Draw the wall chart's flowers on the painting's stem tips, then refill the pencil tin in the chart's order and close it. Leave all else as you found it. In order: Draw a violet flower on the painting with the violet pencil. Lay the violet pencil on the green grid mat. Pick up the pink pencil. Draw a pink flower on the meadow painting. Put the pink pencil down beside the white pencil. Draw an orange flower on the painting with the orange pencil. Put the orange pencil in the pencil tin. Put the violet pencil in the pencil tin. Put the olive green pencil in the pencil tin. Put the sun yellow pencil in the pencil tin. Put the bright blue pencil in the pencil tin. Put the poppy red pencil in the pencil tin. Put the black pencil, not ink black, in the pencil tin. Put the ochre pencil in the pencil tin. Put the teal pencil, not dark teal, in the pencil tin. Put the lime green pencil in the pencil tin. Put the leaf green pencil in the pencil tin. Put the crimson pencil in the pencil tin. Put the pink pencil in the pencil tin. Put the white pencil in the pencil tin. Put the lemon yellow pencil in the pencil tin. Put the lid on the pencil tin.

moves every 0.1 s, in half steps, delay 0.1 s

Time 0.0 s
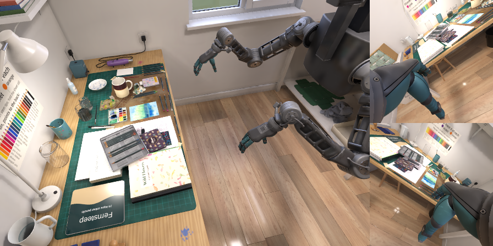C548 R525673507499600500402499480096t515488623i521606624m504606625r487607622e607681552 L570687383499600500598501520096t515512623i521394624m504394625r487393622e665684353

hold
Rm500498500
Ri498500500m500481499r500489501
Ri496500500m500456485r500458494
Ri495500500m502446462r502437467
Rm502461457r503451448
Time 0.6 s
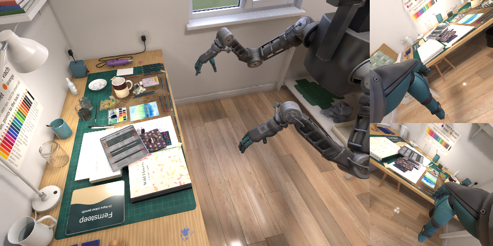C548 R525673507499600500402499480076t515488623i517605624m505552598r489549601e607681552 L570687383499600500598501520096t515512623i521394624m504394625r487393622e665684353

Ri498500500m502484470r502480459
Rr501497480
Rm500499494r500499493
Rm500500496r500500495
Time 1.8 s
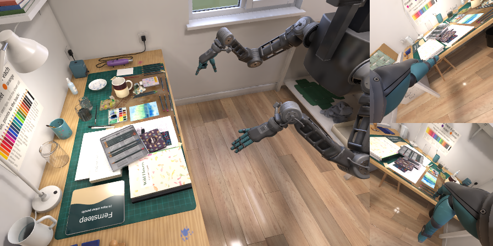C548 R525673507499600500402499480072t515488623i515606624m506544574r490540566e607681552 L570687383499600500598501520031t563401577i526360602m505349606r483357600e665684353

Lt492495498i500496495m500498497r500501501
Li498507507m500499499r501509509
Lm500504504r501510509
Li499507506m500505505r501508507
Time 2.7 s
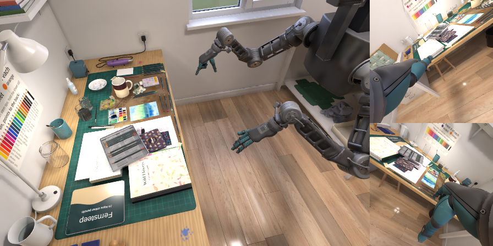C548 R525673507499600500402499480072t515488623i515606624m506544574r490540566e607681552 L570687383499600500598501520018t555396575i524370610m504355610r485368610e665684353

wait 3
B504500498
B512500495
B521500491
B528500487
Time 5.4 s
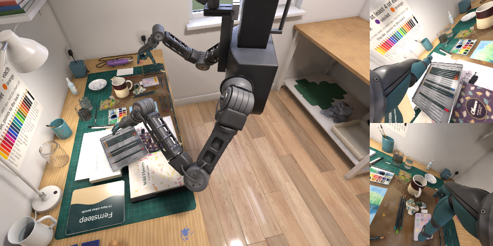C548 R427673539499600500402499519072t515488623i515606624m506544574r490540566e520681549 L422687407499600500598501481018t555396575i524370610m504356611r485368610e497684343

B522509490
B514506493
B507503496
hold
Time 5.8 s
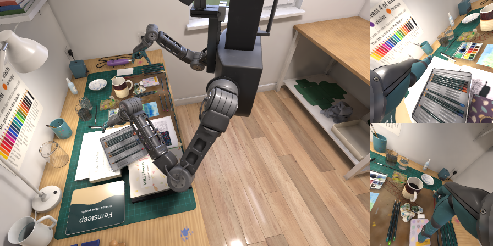C548 R421673541499600500402499521072t515488623i515606624m506544574r490540566e515681549 L412687409499600500598501479018t555396575i524370610m504356611r485368610e488684343

hold
hold
hold
R505506503500498500500t500502501i500498501
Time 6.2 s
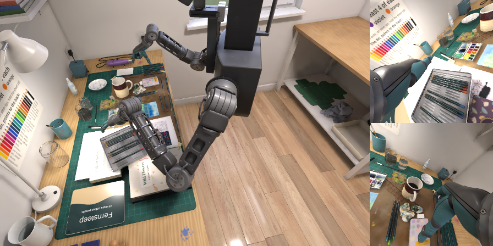C548 R422673541499600500402499521072t515488623i515606624m506544574r490540566e516681549 L413687409499600500598501479018t555396575i524370610m504356611r485368610e488684343

R509512507500496502500t500512501i500489501
R518522509500494502500t500512501i500488501
R522528513500494502500t500513501i500488498
R527534516500492502500i500488488
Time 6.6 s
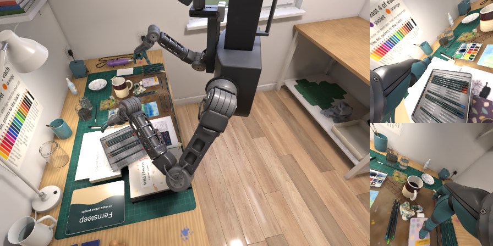C548 R425677543498600501402498518051t515501626i515592625m506544574r490540566e521684550 L413687409499600500598501479018t555396575i524370610m504356611r485368610e488684343

R527536518501490504500t500503497i501486483
R529538518501490504500t500506492i501489486
R529536520501490504500t500510485i501490494
R529538518500490502500t501510485i501490499
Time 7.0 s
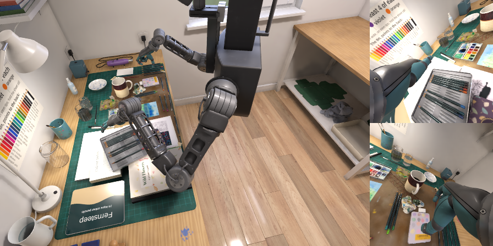C548 R430684546496600501401496512037t516508620i516576608m506544574r490540566e532687552 L413687409499600500598501479018t555396575i524370610m504356611r485368610e488684343

R529538518500490502500t501510489i501488500
R529538520499490504500t501510495i501495500
R529536520499490504500t501510499i501495500
R527536518501490504500t501510500
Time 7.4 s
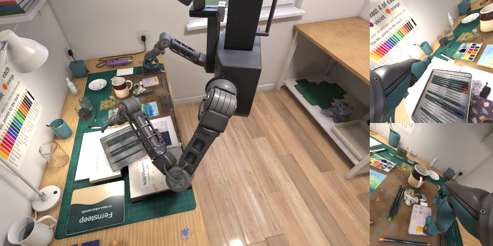C548 R436692550493600500400493504018t517522606i518565608m506544574r490540566e543690552 L413687409499600500598501479018t555396575i524370610m504356611r485368610e488684343

R527536518501490504500i500497500
R529538518500490502500t500499499i500498499
R529538518500492502500t500499499i501495498m500500498r500500498
R527538518501492504500t500502500i500499500m500499500r500500499
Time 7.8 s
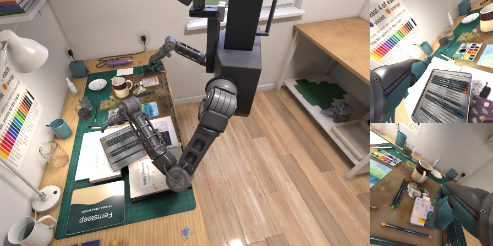C548 R442699554491600500400491497010t517528606i518562608m506544574r490540566e553691552 L413687409499600500598501479018t555396575i524370610m504356611r485368610e488684343

R527538518499490504500m500500501
R529538520498490502500t500502500m500500501r500500501
R529538520500490502500t500502500
R527538518501490504500
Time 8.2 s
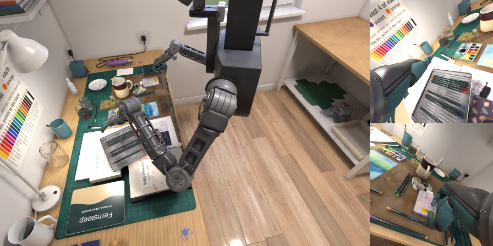C548 R448707558489599499401489490007t517531606i518561608m506543574r490540566e562691551 L413687409499600500598501479018t555396575i524370610m504356611r485368610e488684343

R525538518501492504500
R523534515498494502500
R518528511498494502500
R511522506
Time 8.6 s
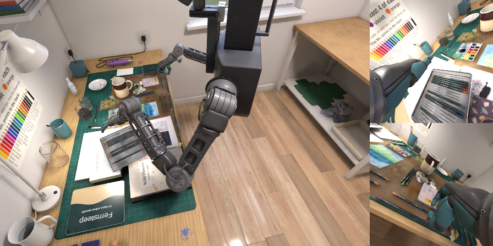C548 R453715561487599498402486484006t517532607i518561608m506543574r490540566e568690550 L413687409499600500598501479018t555396575i524370610m504356611r485368610e488684343

R505516503500498500500
hold
R500502500
hold
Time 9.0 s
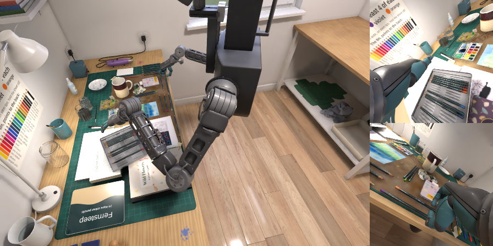C548 R453718562486599497403486483006t517532607i518561608m506543574r490540566e569691550 L413687409499600500598501479018t555396575i524370610m504356611r485368610e488684343

hold
R500502500
R500506502
R501510504502498500500
R501512506
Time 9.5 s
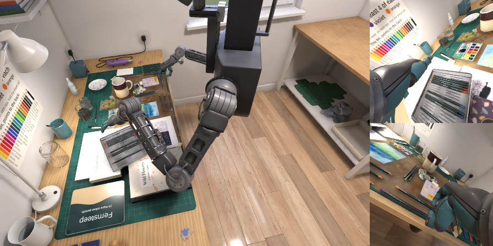C548 R454719562486599498403486482006t517532607i518561608m506543574r490540566e569691550 L413687409499600500598501479018t555396575i524370610m504356611r485368610e488684343

R503512506500498500500
R503512504
R500510502
R500510502
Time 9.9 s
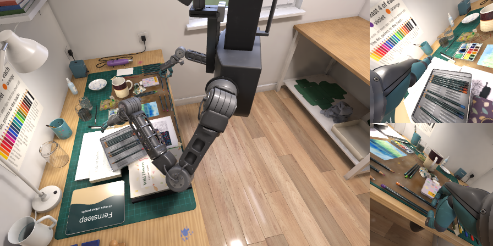C548 R454721563486599498403486481006t517532607i518561608m506543574r490540566e570691550 L413687409499600500598501479018t555396575i524370610m504356611r485368610e488684343

R500510502
R500512500
R500512498
R500512500
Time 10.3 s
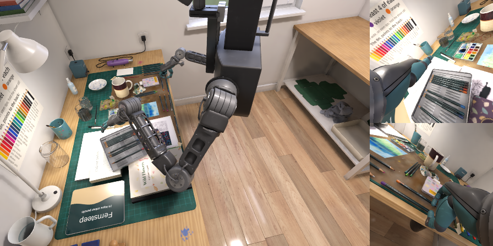C548 R454723563486599498403486481006t517532607i518561608m506543574r490540566e570691549 L413687409499600500598501479018t555396575i524370610m504356611r485368610e488684343

R500512500
R500510500
R500510500
R500512500
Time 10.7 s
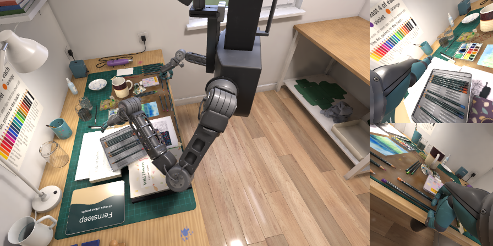C548 R454726563486599498403486481006t517532607i518561608m506543574r490540566e570691549 L413687409499600500598501479018t555396575i524370610m504356611r485368610e488684343

R500512500e499506492
R500510500e499506492
R500510500
R500500500
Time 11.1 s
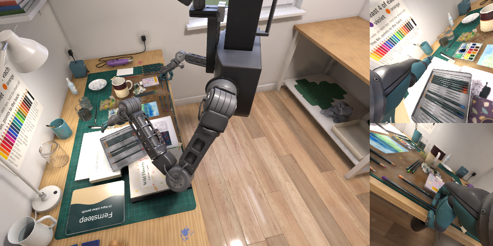C548 R454728563486599498403486481005t517532606i518561607m506543574r490540566e570692547 L413687409499600500598501479018t555396575i524370610m504356611r485368610e488684343

R502498500i499501501
hold
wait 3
R498502500t500505500i501495500
R494504499
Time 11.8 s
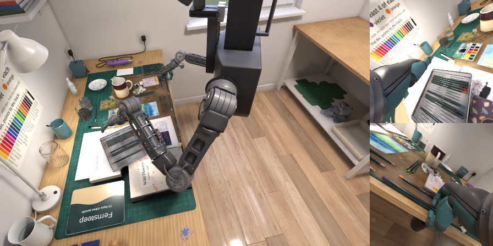C548 R454727563486599498403486481005t517532607i518562608m506543574r490540566e569692548 L413687409499600500598501479018t555396575i524370610m504356611r485368610e488684343

Rt500503500i501495500
Rt500500499i500495500
Ri500495500
Ri500495500
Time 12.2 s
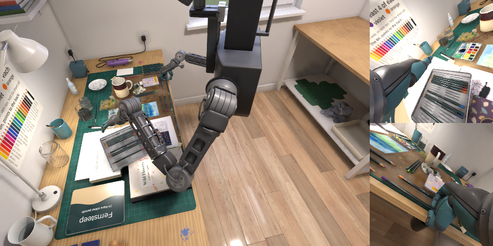C548 R453727563486599498403486481002t517532607i519555608m506543574r490540566e569692548 L413687409499600500598501479018t555396575i524370610m504356611r485368610e488684343

Rt500505498i500498499
Rt501511494i502493495m500500497r500500497
R498504498498498498500t502518490i503488491 L500500500
R496502499486498498500t502518490i502487491m500500497r500500497 L505502503500502500500
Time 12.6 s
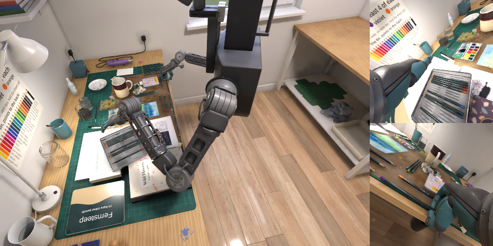C548 R454728564487599498403486481000t518534606i520552606m506543572r490540564e569692548 L413687409499600500598501479018t555396575i524370610m504356611r485368610e488684343

R494500501471500494500t502518491i502487492m500500497r500500497 L510506511500504502500
R492498503463502494500m500500497 L519512519500508502500
R492498503463502494500m500500497r500500497 L528516526500510502500
R492498503463500494500t502518490i503487491m500500497r500501497 L535520531501512504500
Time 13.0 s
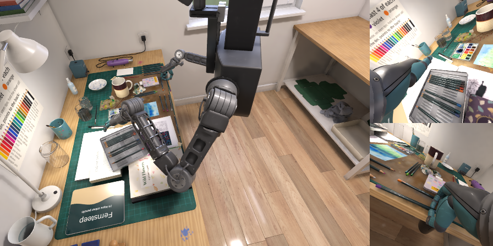C548 R454728563491597477402487484000t517535606i519551607m506543569r490540561e565692550 L416689412498600500597502475018t555396575i524370610m504356611r485368610e490685343

R492496503465500493500 L535522533503512504500
R492482501475500496500m500500497r500501497 L535522533503514504500
R491464495 L535522533501514504500
R480452477496500499500 L537522533500514502500
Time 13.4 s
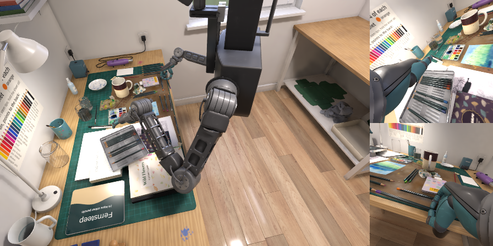C548 R454725563494591458402487486000t517536606i519552607m506543565r490541557e560691551 L424694419496600502594505466018t555396575i524370610m504356611r485368610e495688342

R471452456495500497500i503486490m500501498r500501499 L540524534502512502500
R457462434493500497500 L540524536503512504500
R447474419491500495500 L536524535503514504500
R442484412489500496500 L534524537503516504500
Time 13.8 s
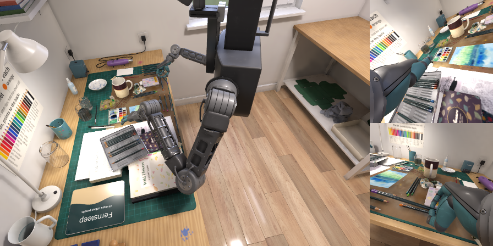C548 R447716552496589455401489487000t516536606i519552607m506544563r490542556e554692551 L432699427493600503590507457018t555396575i524370610m504356611r485368610e500690342

R442488412489500496500 L534526537502516502500
R442492412489500496500 L532528537503514504500
R442496412489500496500t504516491i503486489m500501500r500501500 L530528540503514504500
R443498410489500496500 L529528540503516504500
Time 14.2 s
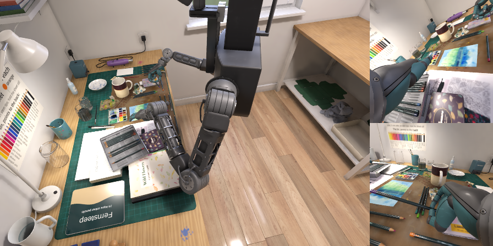C548 R434713533499586448401492487000t516536606i519552607m506544563r490543556e543694546 L439704435491599505585510448018t555396575i524370610m504356611r485368610e503692344

R444498412491500495500 L525528541503518504500
R442498412491500495500 L523530541503518504500
R442498412489500496500e440506455 L519530544503516504500
R442498412489502496500e442504450 L515530544505516503500
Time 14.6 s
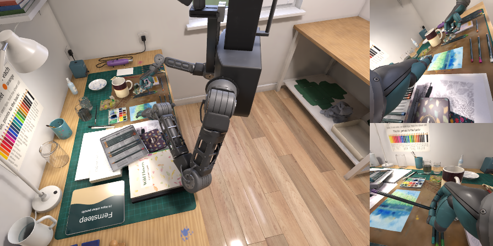C548 R422713514503582442401495488000t517536606i519552607m506545563r490543556e531695538 L444710444489599508577513438018t555396575i524370610m504356611r485368610e504694346

R444498412491502495500 L511532543505518503500
R444498412491500495500 L509532543505520503500
R442498412489500496500e442486467 L505532544505518503500
R442498412489500496500e442478479 L503532544505518503500
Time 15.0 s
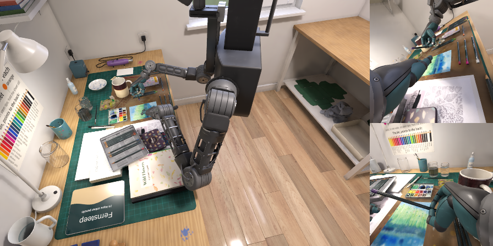C548 R410712495506577436401497488000t517536606i519552607m506545563r490543556e518694529 L446717453488599512568517428018t555396575i524370610m504356611r485368610e504695349

R444500414491500497500e444470491 L503532544505518503500
R450500423491500497500e447468496 L504530540504516501500
R458502438491500497500e453468499 L503526532502512502500
R471504458e467478499 L501520520502508502500
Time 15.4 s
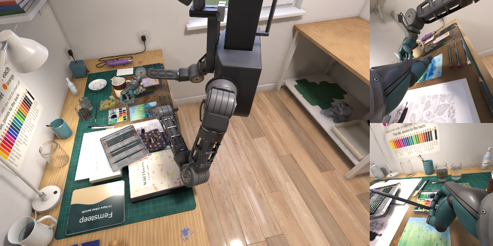C548 R399712478508572431401500487000t517536606i519552607m506545563r490543556e507687528 L446724462488598516558520421018t555396575i524370610m504356611r485368610e502696353

R482506474e482486499 L502514510
L503508504502502500500
R499502496
Rt504516492
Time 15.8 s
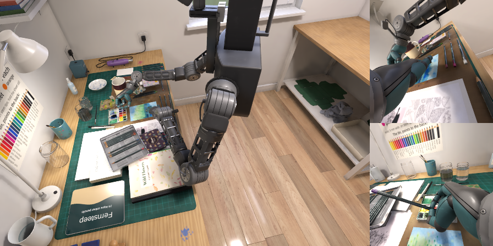C548 R396713473509571430401500487000t517536606i519552607m506545563r490543556e504685528 L447726464488598517556521420018t555396575i524370610m504356611r485368610e502696354

hold
hold
L500512498
L500524500
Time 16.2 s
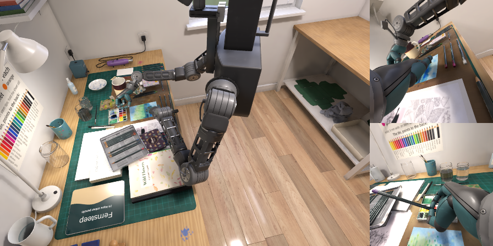C548 R396713473508571430401499487000t517536606i519552607m506545563r490543556e504686527 L447727464488598518556521420018t555396575i524370610m504356611r485368610e502697353

L500530500
L500528500
L500528500
L502530498
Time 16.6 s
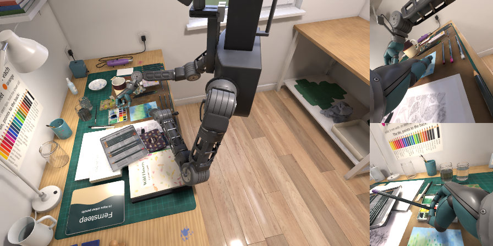C548 R396713473508571430401499487000t517536606i519552607m506545563r490543556e505685527 L446731464487597519556523420020t555396575i525367608m504355610r485367609e503697353

L504526497
Li500506505
Li500510508
Li500511509
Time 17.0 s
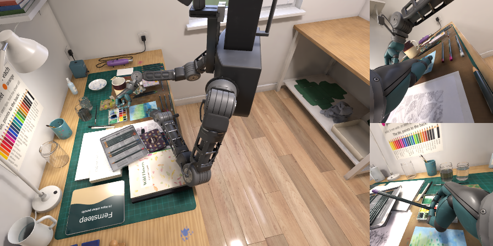C548 R396713473508571430401499487000t517536606i519552607m506545563r490543556e505686527 L446732465485597521555526421021t555396575i524365607m505353609r485364607e505697353

Rt505515492 L504520497491500493500
hold
L505520495
hold
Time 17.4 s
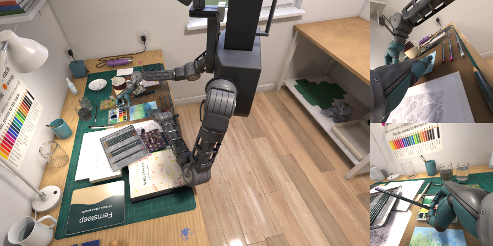C548 R396713473508571430401499487000t519536606i519552607m506545563r490543556e505686527 L446732465485596521555526421020t555396575i524367608m505354609r485365607e505697353

R504500499
R518506499498500498500
R534514499
R555526500
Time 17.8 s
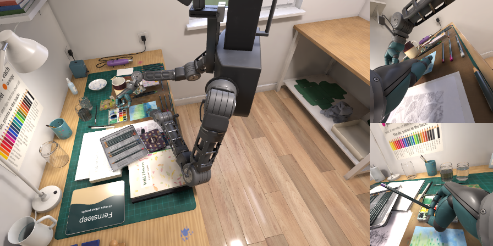C548 R398713473509571430401500487000t519536606i519552607m506545563r490543556e507687528 L446732465485597521555526421020t555396575i524367608m505354610r485365607e505697353

R564530498
R552530498
R528524498
R510514498
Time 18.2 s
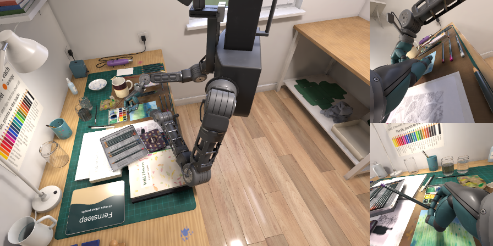C548 R408719472509571430401500488000t519536606i519552607m506545563r490543556e517692531 L446732465485597521555526421020t555396575i524367608m504354609r484365607e505697353

hold
hold
Rt502515492i503486488
hold
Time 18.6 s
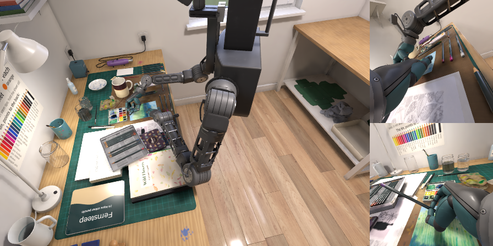C548 R409720472509571430401500488000t519536606i519552607m506545563r490543556e517693531 L446732465485597521555526421020t555396575i524367608m505354609r485365607e505697353

hold
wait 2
R504502499
hold
hold
